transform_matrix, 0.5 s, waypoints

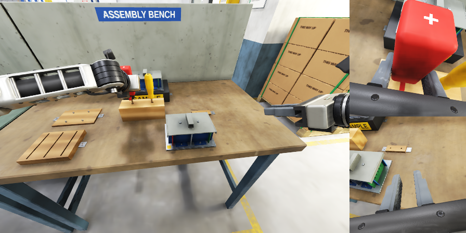R 435 -262 161, 73 42 -54, 50 -87 0, 21. L 587 212 139, 80 16 -57, 19 -98 0, 42. Base. Camera 126 4 373, 78 4 -63, 5 -100 0
right matrix: 0.471 0.497 0.728 0.435 0.269 -0.867 0.419 -0.262 0.840 -0.002 -0.543 0.161; gripper: 0.021
left matrix: 0.563 0.190 0.804 0.587 0.109 -0.982 0.156 0.212 0.819 0.000 -0.573 0.139; gripper: 0.042
base: 0.000 0.000 0.000

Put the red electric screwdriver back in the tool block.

left matrix: 0.561 0.189 0.806 0.587 0.110 -0.982 0.155 0.211 0.820 0.002 -0.572 0.138; gripper: 0.068
